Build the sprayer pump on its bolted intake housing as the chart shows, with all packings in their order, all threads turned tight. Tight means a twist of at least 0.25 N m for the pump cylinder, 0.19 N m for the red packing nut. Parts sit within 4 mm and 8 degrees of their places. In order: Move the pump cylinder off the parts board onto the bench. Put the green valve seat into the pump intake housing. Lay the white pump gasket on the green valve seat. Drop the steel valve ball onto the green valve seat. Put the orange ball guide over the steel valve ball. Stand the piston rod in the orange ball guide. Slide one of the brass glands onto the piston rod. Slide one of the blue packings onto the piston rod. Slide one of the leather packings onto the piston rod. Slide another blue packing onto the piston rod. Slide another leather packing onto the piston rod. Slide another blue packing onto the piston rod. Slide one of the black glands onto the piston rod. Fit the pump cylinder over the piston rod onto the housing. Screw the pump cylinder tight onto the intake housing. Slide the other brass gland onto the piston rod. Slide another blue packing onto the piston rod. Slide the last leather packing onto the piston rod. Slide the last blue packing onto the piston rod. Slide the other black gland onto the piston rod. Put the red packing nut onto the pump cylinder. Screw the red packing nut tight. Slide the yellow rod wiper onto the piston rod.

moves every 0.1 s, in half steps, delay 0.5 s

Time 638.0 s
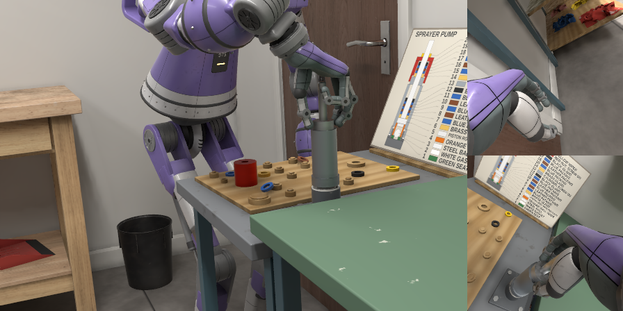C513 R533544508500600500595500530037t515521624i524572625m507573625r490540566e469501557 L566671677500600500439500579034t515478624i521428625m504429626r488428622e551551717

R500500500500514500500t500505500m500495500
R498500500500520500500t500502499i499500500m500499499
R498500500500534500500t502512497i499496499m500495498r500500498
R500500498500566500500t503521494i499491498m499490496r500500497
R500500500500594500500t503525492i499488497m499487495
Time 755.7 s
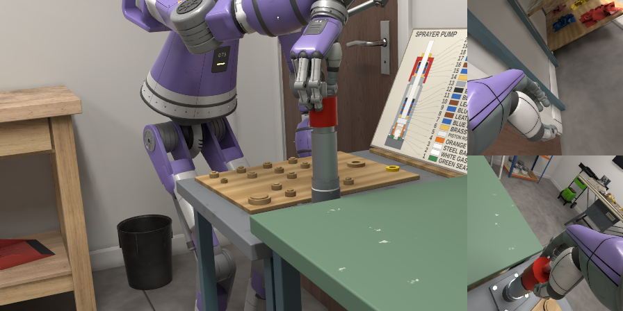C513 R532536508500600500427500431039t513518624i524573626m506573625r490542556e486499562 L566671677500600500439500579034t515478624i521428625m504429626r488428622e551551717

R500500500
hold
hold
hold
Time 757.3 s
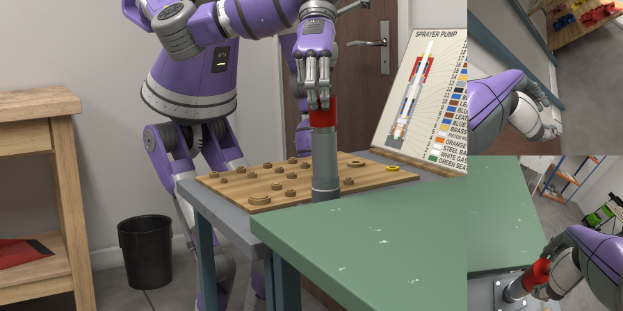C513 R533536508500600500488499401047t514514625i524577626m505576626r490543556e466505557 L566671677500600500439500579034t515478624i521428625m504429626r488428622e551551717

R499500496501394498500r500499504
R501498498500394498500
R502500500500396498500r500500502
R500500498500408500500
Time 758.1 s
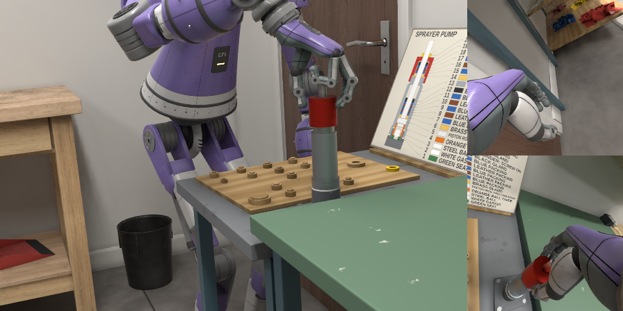C513 R532536508500600500600500496048t515515625i524578626m506578626r490540565e454501555 L566671677500600500439500579034t515478624i521428625m504429626r488428622e551551717

R498500499
hold
hold
R500502500500506500500t500504500i500496500m500495500
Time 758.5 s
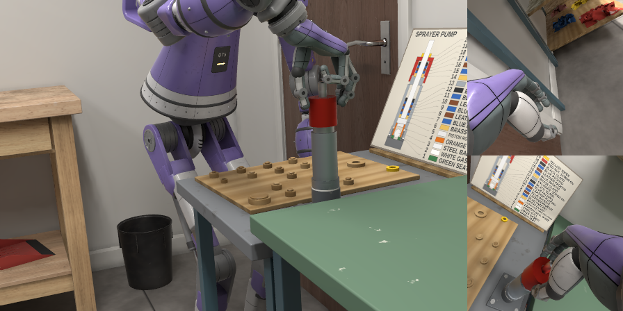C513 R533536508500600501595500530048t515515625i524578626m506578626r490540566e468495555 L566671677500600500439500579034t515478624i521428625m504429626r488428622e551551717

R500502500500512500500t500505500i500495500m500494500
R500502500500518500500t500505500i500495500m500494500
R498500499500528500500t500504499i500498499m500498499
R498500499500556500500t502512498i499495499m500494498r500500498
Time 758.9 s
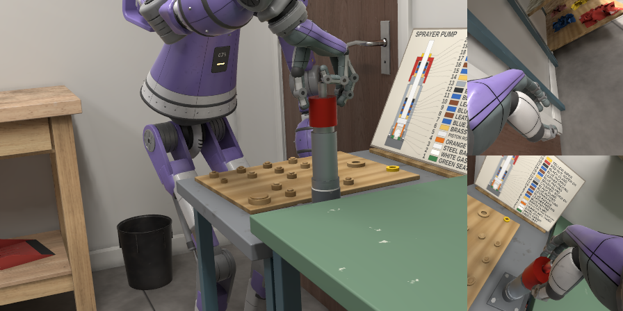C513 R532536508500600500595500530048t515515625i524578626m506578626r490540566e468495555 L566671677500600500439500579034t515478624i521428625m504429626r488428622e551551717

R498502499500586500500t503520495i499491498m500491496r500500497e416526500
R499500502500600500500t503521495i499489498m499490496
R500500502500604498500t503521495i499487498m499489497r500500497
R502500501500606498500m499488497r500500497
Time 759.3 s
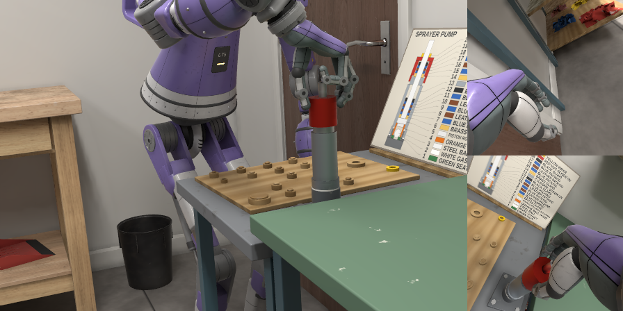C513 R533536508500600500598500517042t514517625i524575626m506575626r490540566e463498555 L566671677500600500439500579034t515478624i521428625m504429626r488428622e551551717

R502500501500610498500
R502500501500608500500i498488498m500489497r500500497
R502500500500610500500
R502500500500610500500t504522495m500490497r500501497
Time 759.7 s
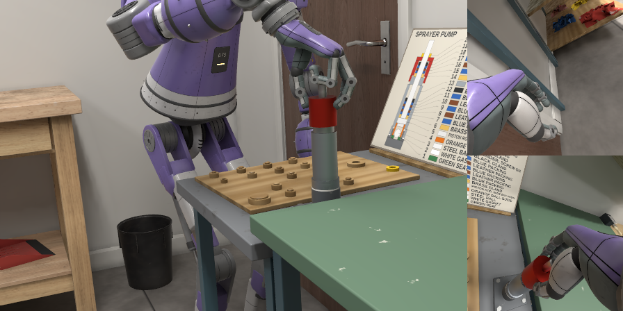C513 R532536508499600500588501453039t514520624i524575625m506574625r490540563e449502556 L566671677500600500439500579034t515478624i521428625m504429626r488428622e551552717

R502500500500610500500e595494510
R502500500500612502500
R504500499500610502500r500501499
R504498499500602502500
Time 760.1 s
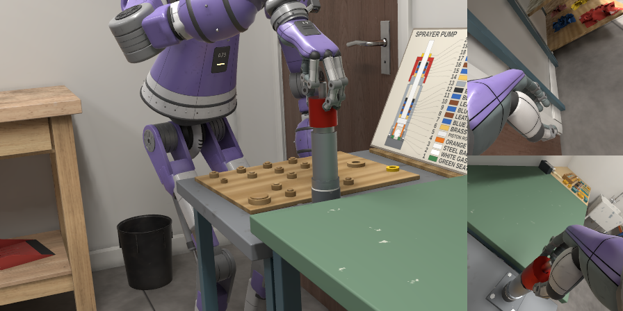C513 R532536508501600500520500402039t514519624i524574625m506573625r490540559e455504556 L566671677500600500439500579034t515478624i521428625m504429626r488428622e551552717

R502498500500592502500
R502500500500576502500t507523495i499490498r500501499
R502500500500544502500
hold
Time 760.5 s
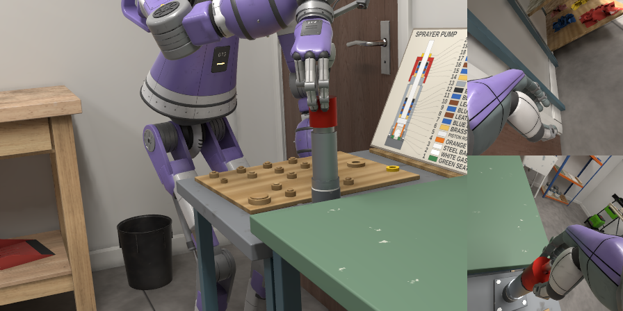C513 R532536508501600500453501412039t513518624i524573625m506572625r490541557e475503559 L566671678500600500439500579034t515478624i521428625m504429626r488428622e551551717

R501498498500502500500
hold
R500502498
Rt508523495
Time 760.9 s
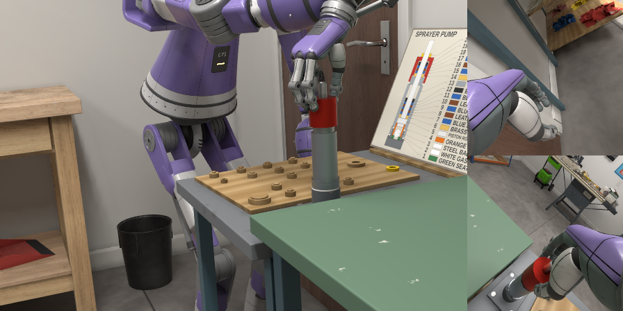C513 R532536508500600500415500448039t512519624i524573625m506573625r490543556e493496565 L566671677500600500439500579034t515478624i521428625m504429626r488428622e551551717

hold
hold
R501500498500492500500t506518497i499492498m500493498
R501498498500480500500t502506499i500497499m500498499
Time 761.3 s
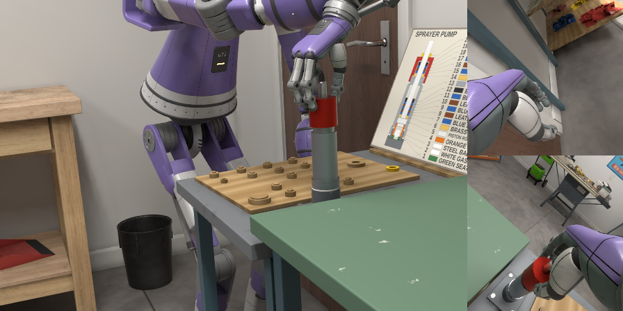C513 R532536508500600500415500448039t513519624i524573625m506573625r490543556e493496565 L566671677500600500439500579034t515478624i521428625m504429626r488428622e551551717

R501498498502452500500t499500500i500501500m500501500
R501498498502424501500t499499500i500501500m500502500
R500500500500404502500t500499500i500502500m500502500
R500502502500392502500t500498500i500503500m500502500e388524470
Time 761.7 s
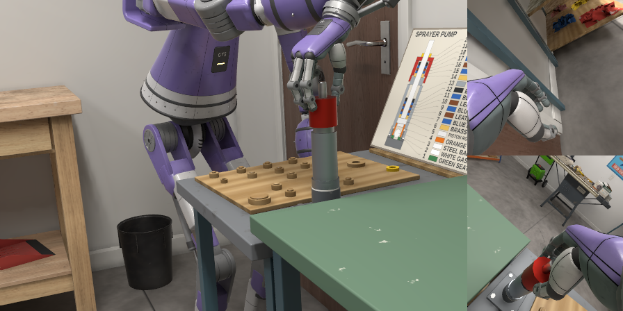C513 R532536508500600499416500446040t514518624i523574625m505573625r490543556e492496565 L566671678500600500439500579034t515478624i521428625m504429626r488428622e551551717

R499502502502388501500
R498500500502388501500t499499500
R498500500502388500500t500500499m501501500r500499503
R498500500502388500500t501501500r500499505
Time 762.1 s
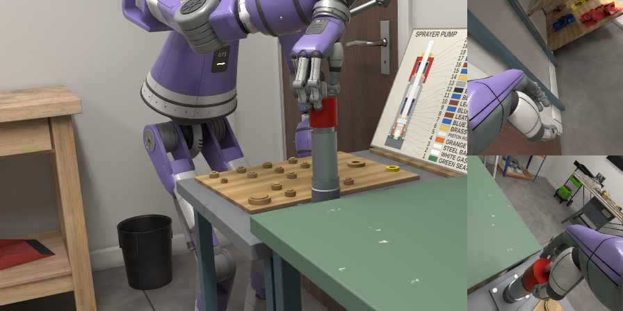C513 R533536507500600499450499414045t514516624i523575625m505575625r490543556e478503560 L566671677500600500439500579034t515478624i521428625m504429626r488428622e551551717

R498500500502388500500r500499505e441488496
R500500500502390500500m500501500r500499506
R500498498501390498500r500499505
R501500498501392498500r500499504
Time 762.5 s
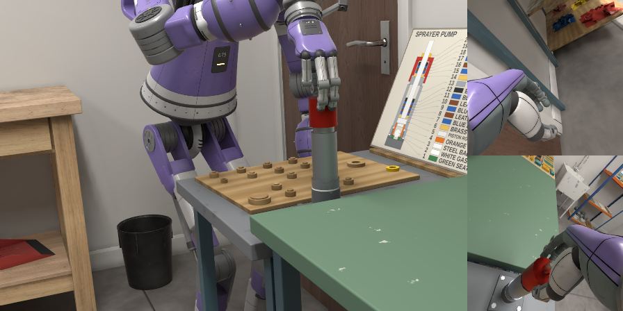C513 R532536508499600500537500407048t513515624i524578625m506577625r490542557e456505557 L566671677500600500439500579034t515478624i521428625m504429626r488428622e551551717

R501498498501398498500
R502498500500408500500
R500500500500416500500
R500500500500438500500
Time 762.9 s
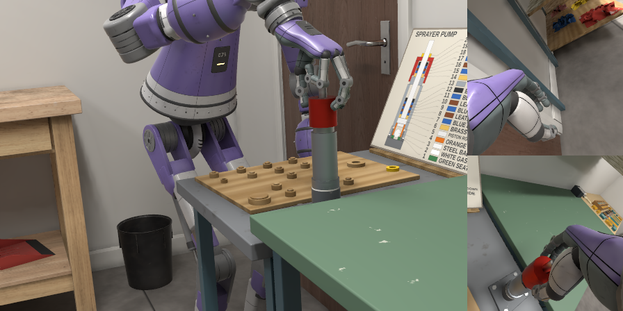C513 R532536508499600500588501452048t514515624i524578625m506578625r490541564e449503556 L566671677500600500439500579034t515478624i521428625m504429626r488428622e551551717

R500500500500472500500
hold
hold
hold
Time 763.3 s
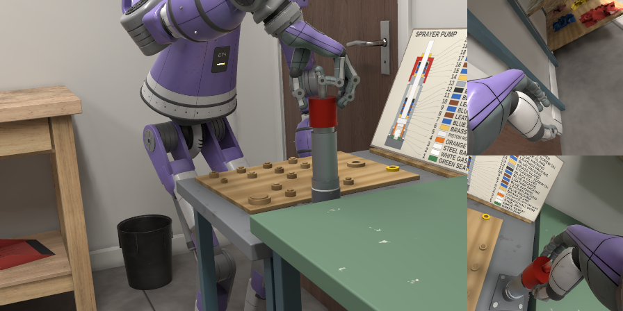C513 R532536508500600500598500518048t514515624i524578625m506578625r490540565e463498555 L566671677500600500439500579034t515478624i521428625m504429626r488428622e551551717

hold
R500500500
R500498500
hold
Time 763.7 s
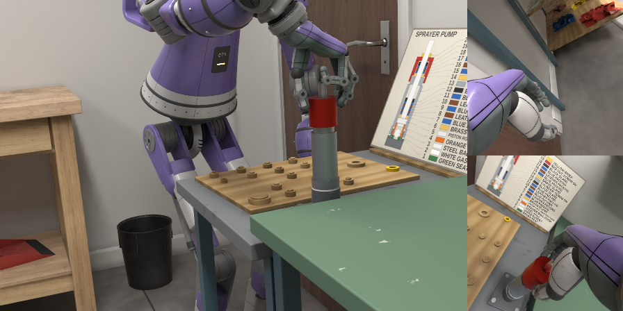C513 R532536508500600500595500530048t514515624i524578625m506578625r490540565e468495555 L566671677500600500439500579034t515478624i521428625m504429626r488428622e551551717

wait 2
R500500500500506500500t501504500i500496500m500496500
R500500500500512500500t501505500i500495500m500495500
R500500500500518498500t501505500m500495500
R498502499500528500500i500499500m500499500
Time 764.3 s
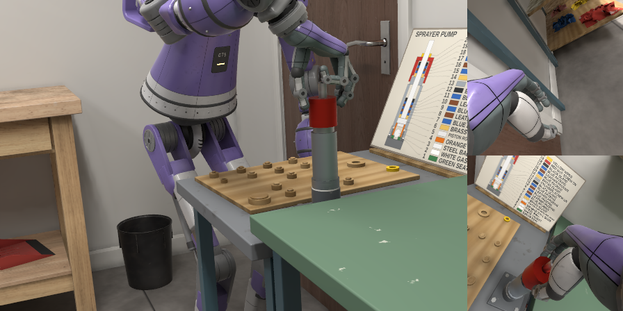C513 R532536508500600500595500530048t514515624i524578625m506578625r490540565e468495555 L566671677500600500439500579034t515478624i521428625m504429626r488428622e551551717

R498502499500556500500t501511498i499495499m500496498r500500499
R498502500500586500500t502519496i499491498m500492497r500500497e418524500
R499500502500602500500t503521495i499489498m500490497
R500500502500604498500t503521495i499487498m500489497r500500497
R502500501500606498500r500500497
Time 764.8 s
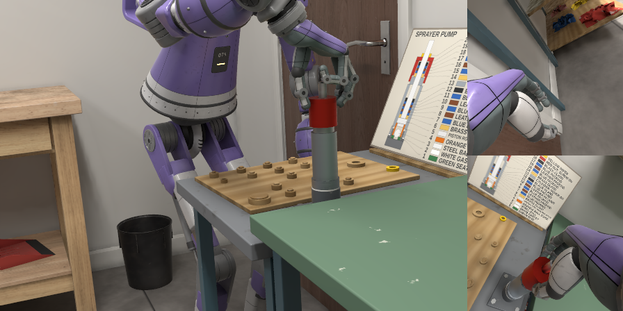C513 R533536508500600500599500517042t514518625i524576625m506575626r490540565e463498555 L566671677500600500439500579034t515478624i521428625m504429626r488428622e551551717

R502500501500610498500
R502500501500608498500i498488498r500500497
R502500500500612500500
R504500499500610500500r500501497
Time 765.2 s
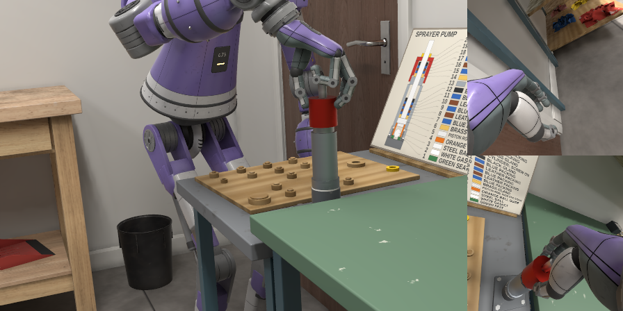C513 R532536508499600500592501461040t514520624i524576625m506574625r490540563e449502556 L566671677500600500439500579034t515478624i521428625m504429626r488428622e551551717

R504500499500612500500
R502500500500612500500e607486515
R502498500500610502500t506523495i499490498m500492498r500501499
R502498500500604502500
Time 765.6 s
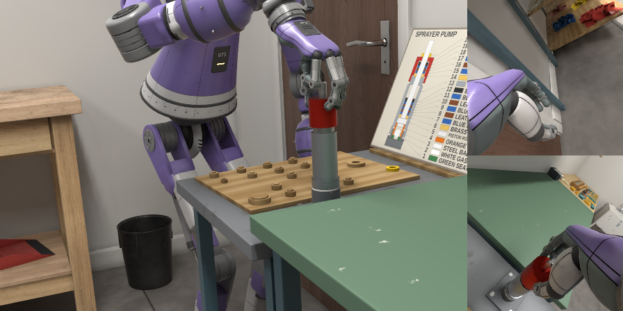C513 R532536508500600500539500408039t514520624i524575625m506574625r490540559e455504556 L566671677500600500439500579034t515478624i521428625m504429626r488428622e551551717

R503500497500590502500
R501500498500578500500t507523495r500501499
R502498500500548500500
hold
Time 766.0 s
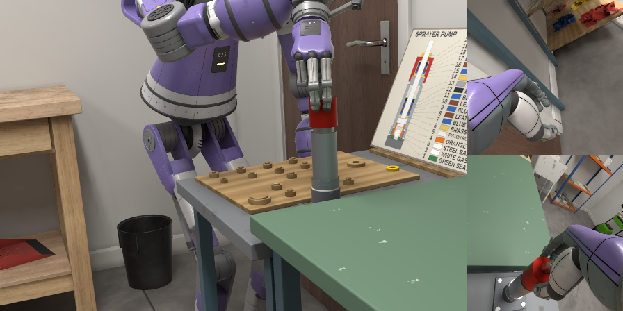C513 R532536508501600500462500408039t513519624i524573625m506573625r490541557e475502559 L566671677500600500439500579034t515478624i521428625m504429626r488428622e551551717

hold
R500500500
Rt509523495m500491497
hold
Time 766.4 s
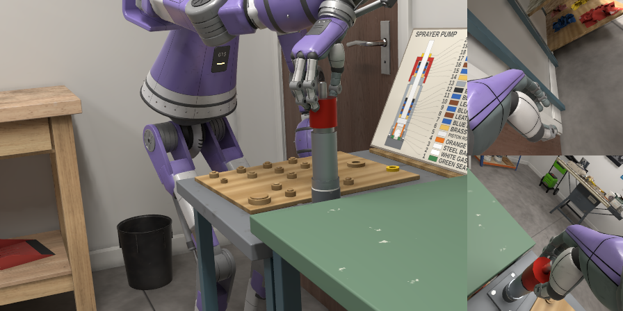C513 R532536508501600500416500445040t512519624i524573625m506573625r490543556e493496565 L566671678500600500439500579034t515478624i521428625m504429626r488428622e551551717

hold
R501500498
R501500498500496500500t504513498i499494499m500495499
R501500498500490500500t500501500i500499500m500499500
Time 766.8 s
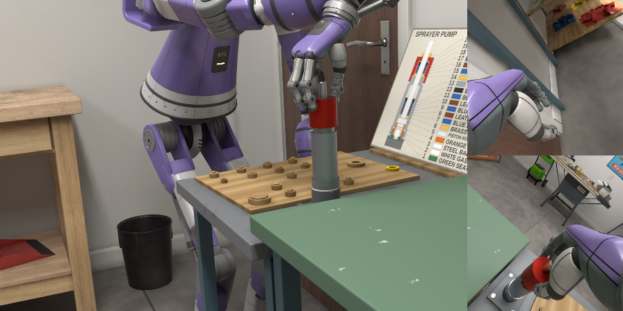C513 R532536508501600499415500448040t513519624i524573625m506573625r490543556e493496565 L566671677500600500439500579034t515478624i521428625m504429626r488428622e551551717

R503498495502470501500t500499500i500501500m500501500
R503500497502438501500t500499500i500502500m500502500
R500500500502414501500t500499500i500502500m500502500
R499502502502400501500t500498500i500503500m500502500
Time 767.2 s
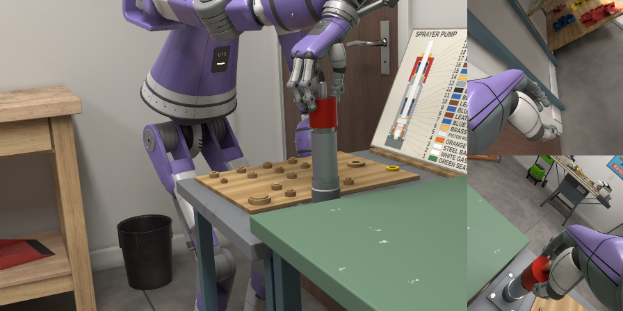C513 R532536508501600499415500448040t514518624i524574625m506573625r490543556e492496565 L566671677500600500439500579034t515478624i521428625m504429626r488428622e551551717

R499500502502392500500e388518472
R499500502502386500500
R499500502502388500500t500501500r500499503
R500498502502388500500r500499504
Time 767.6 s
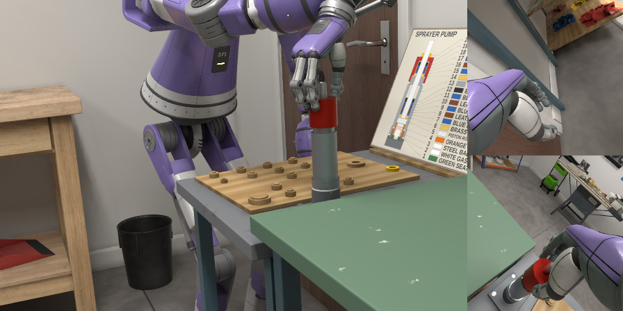C513 R533536507500600499435500424044t514516624i524575625m506575625r490543556e480502561 L566671677500600500439500579034t515478624i521428625m504429626r488428622e551551717

R500500500502386500500t501501500r500498506e429490495
R500500500501388498500r500499505
R500498498501394498500r500499505
R501498498501394498500t500501500
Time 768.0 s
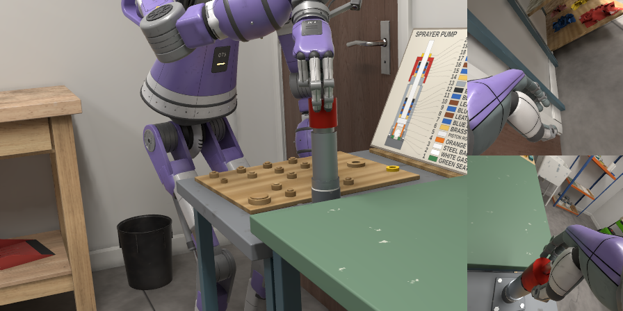C513 R532536508500600500506500400048t514514624i524578625m506577625r490543556e459505557 L566671677500600500439500579034t515478624i521428625m504429626r488428622e551551717

R501498498500392498500m501500500
R502498500500400498500r500500501
R502498500500410500500
R502498500500422500500
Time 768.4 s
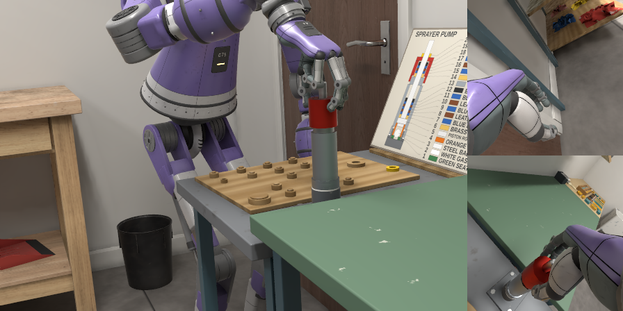C513 R532536508499600500575501434048t515515624i524578625m506577625r490541562e448503556 L566671677500600500439500579034t515478624i521428625m504429626r488428622e551551717

R500500502500450500500
Rr500500501
hold
hold
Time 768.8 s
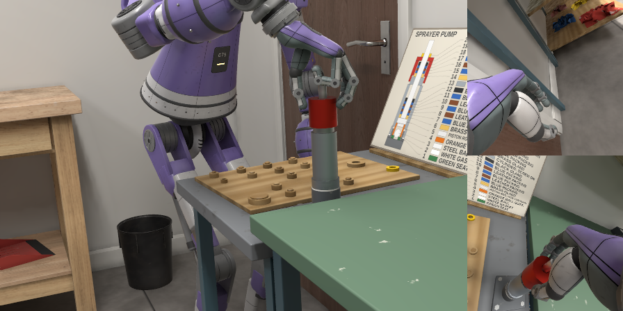C513 R532536508500600500600500508047t515516624i524578625m507577625r490541565e459499555 L566671677500600500439500579034t515478624i521428625m504429626r488428622e551551717

R501500498498506500500t500503500i500497500m500496500
R501500498500512500500t500505500i500495500m500495500
R498500500500518500500t500505500i500495500m500495500
R498500500500528500500t501503500i500499500m499498500
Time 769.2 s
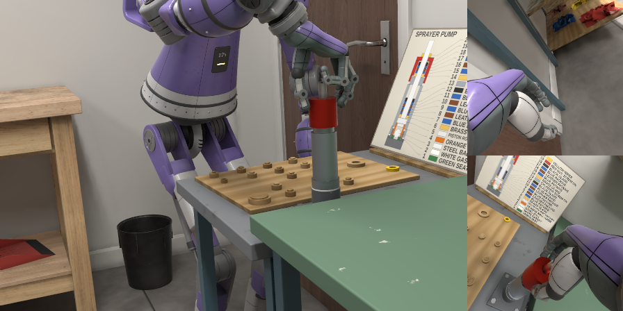C513 R532536508500600500595500530047t515516624i524578625m507577625r490541565e467495555 L566671677500600500439500579034t515478624i521428625m504429626r488428622e551551717

R498500499500556500500t502511498i499495499m499494498r500500498
R498502499500586500500t503519496i499491498m499490497r500500497e418524502
R499500502500602500500t503521495i498489498m500490497
R500500502500606498500t502521495i498487498m500489497r500500497
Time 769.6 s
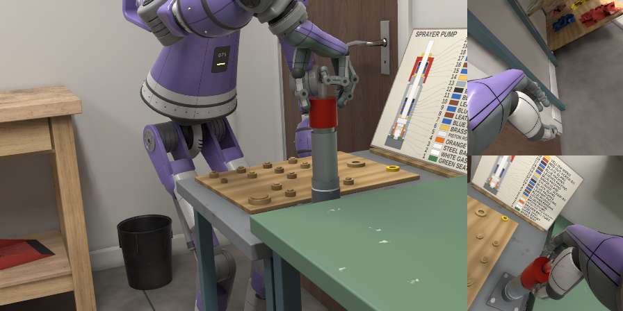C513 R533536508500600500597500523043t514518625i524576626m507575626r490541566e465497555 L566671677500600500439500579034t515478624i521428625m504429626r488428622e551551717

R502500501500608498500r500500497
R502500501500608498500
R502500501500610500500t503521495r500500497
R502500500500610500500
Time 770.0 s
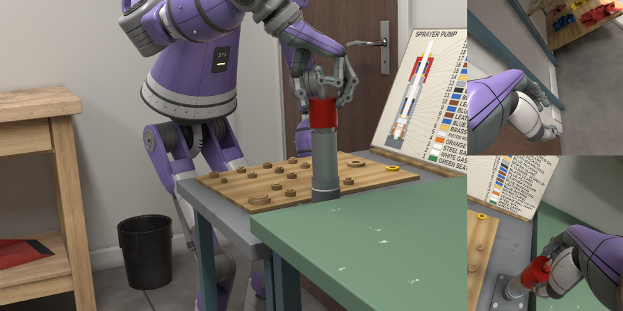C513 R532536508499600500598501480040t514520624i524576625m506574625r490541564e451501556 L566671677500600500439500579034t515478624i521428625m504429626r488428622e551551716

R502500500500610500500
R502500500500610500500t504522495r500501498e595494508
R502500500500610502500
R502500500499612502500
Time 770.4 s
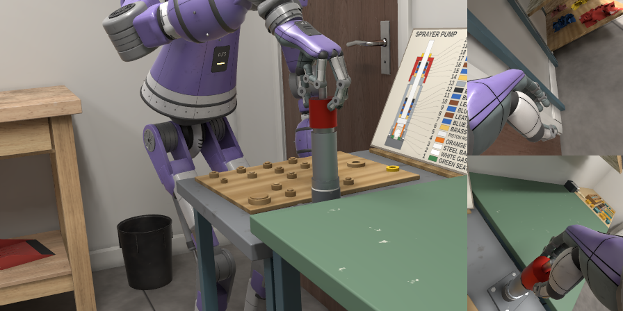C513 R532536508500600500548500412039t513520624i524575626m506573625r490541560e451503556 L566671677500600500439500579034t515478624i521428625m504429626r488428622e551551716

R502500500499602502500t505523495i499490498r500501498
R501500498500590502500
R501500498500578502500
R502500500500546502500
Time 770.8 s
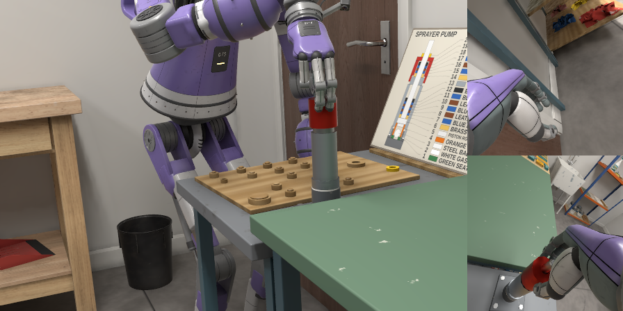C513 R532536508501600500482501402039t513519624i524574625m506573625r490541558e469503558 L566671677500600500439500579034t515478624i521428625m504429626r488428622e551551717

Rt508523495r500501500
R501498498500502500500
hold
R500500500500500500500
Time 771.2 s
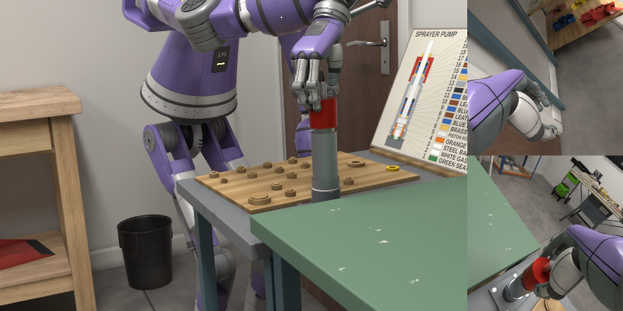C513 R532536508500600500419500442039t512519624i524573625m506573625r490542556e491497564 L566671678500600500439500579034t515478624i521428625m504429626r488428622e551551717

hold
hold
R501500498
Rt505519496i499491498m500493498
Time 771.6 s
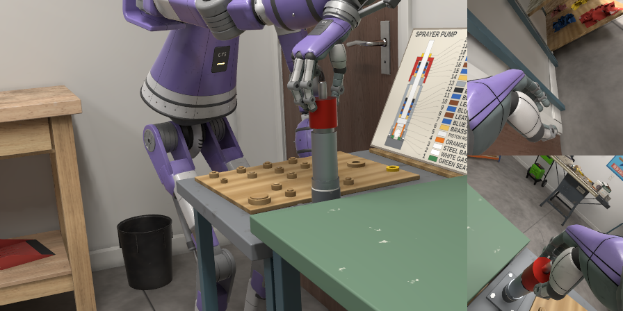C513 R532536508500600500415500448039t512519624i524574625m506573625r490543556e494496566 L566671677500600500439500579034t515478624i521428625m504429626r488428622e551551717

R501500498500492500500t502507499i499497499m500497499
R501500498500482500500t500499500i500501500m500501500
R501498498500454500500t500499500i500501500m500501500
R501500498502426501500t500499500i500502500m500502500
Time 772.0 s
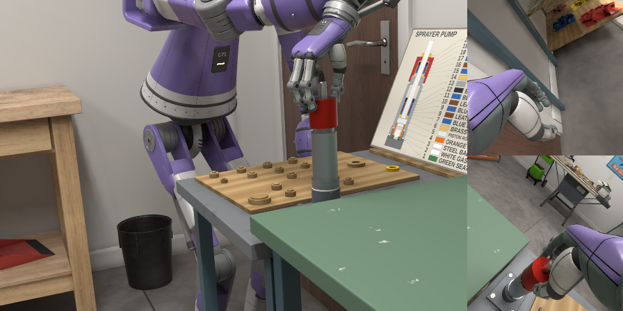C513 R532536508500600500414500448040t513519624i524574625m506573625r490543556e493496565 L566671677500600500439500579034t515478624i521428625m504429626r488428622e551551717

R500502500502406501500t500498500i500502500m500502500
R499500502500396502500i500503500e390522469
R499500502500390500500t500499500
R498500500502388500500i500501500m500501500r500499501
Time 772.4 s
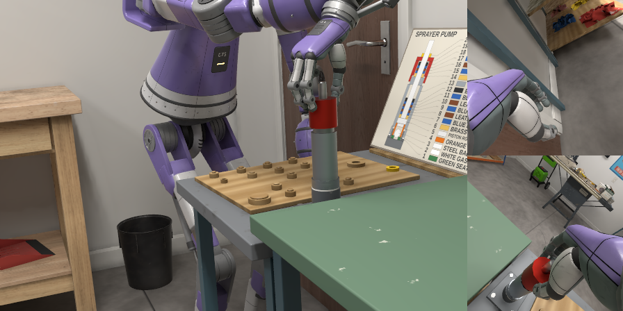C513 R533536508500600499424500436044t513516624i523575625m505575625r490543556e488499563 L566671677500600500439500579034t515478624i521428625m504429626r488428622e551551717

R500502500502386500500
R500500500502386500500t501501500r500498504
R500500500502390500500m501501500r500498506
R500498500502392500500r500498506
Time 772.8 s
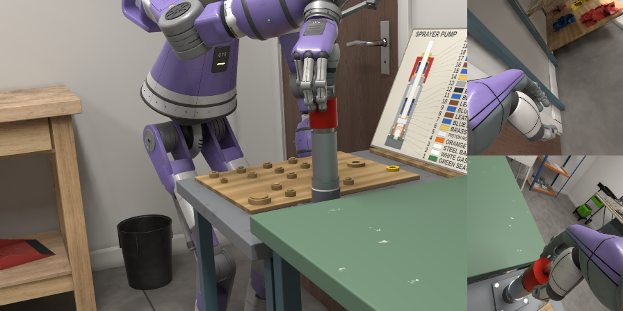C513 R533536508500600499485499401048t514514624i523578625m505577625r490543556e466504557 L566671677500600500439500579034t515478624i521428625m504429626r488428622e551551717

R500500498502392500500r500499506
R500498498501394498500
R501498498501398498500
R501500498500404498500
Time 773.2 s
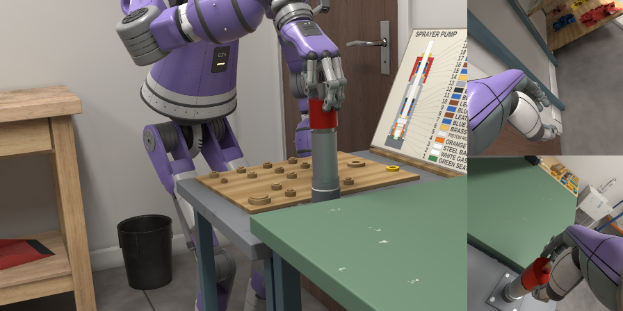C513 R532536508499600500553500415048t514515624i523578625m506577625r490542558e450505556 L566671677500600500439500579034t515478624i521428625m504429626r488428622e551551717

R502500500500412498500
R500500502500436500500
R500498502498468500500
Rr500500501
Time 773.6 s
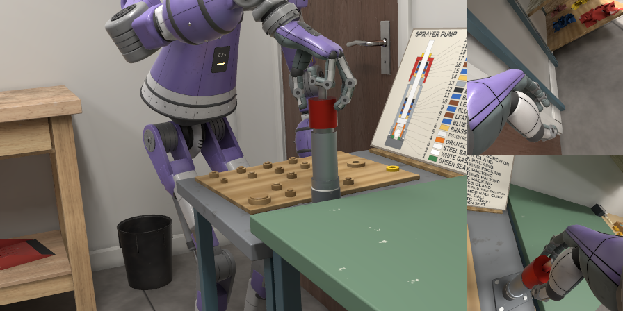C513 R532536508499600500597501476048t514515624i523578625m506578625r490540565e454502556 L566671677500600500439500579034t515478624i521428625m504429626r488428622e551551717

hold
Rm500499500
R500502500500504500500t501505500i500495500m500495500
R500502500500510500500
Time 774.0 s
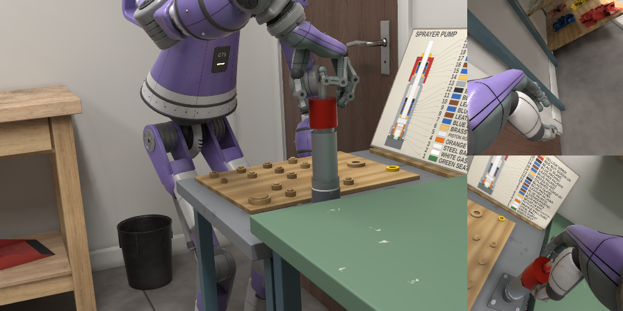C513 R533536508500600500595500530048t514515624i523578625m506578625r490540565e467496555 L566671677500600500439500579034t515478624i521428625m504429626r488428622e551551717

R500500498500516500500t500505500i500495500m500495500
R498500499500522500500i500499499m500498499
R500500498500544500500t501512498i499495499m499494498r500500497e446518497
R498502499500576500500t502520495i499491498m499490496
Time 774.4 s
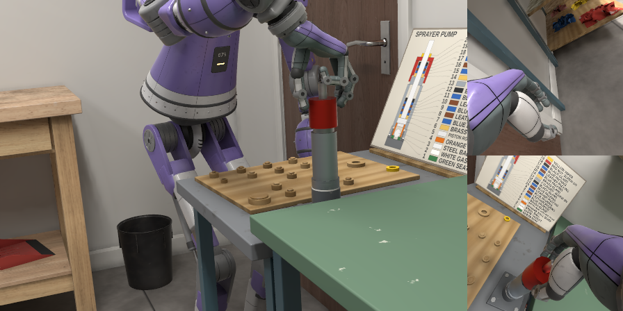C513 R532536508500600500595500530048t514515624i523578625m506578625r490540566e467496555 L566671677500600500439500579034t515478624i521428625m504429626r488428622e551551717

R498500500500596500500t502522495i499489498m499489497r500500497
R500500500500602498500i499488498m500488497r500500497
R500500500500606498500r500500497
R500500500500608498500r500500497
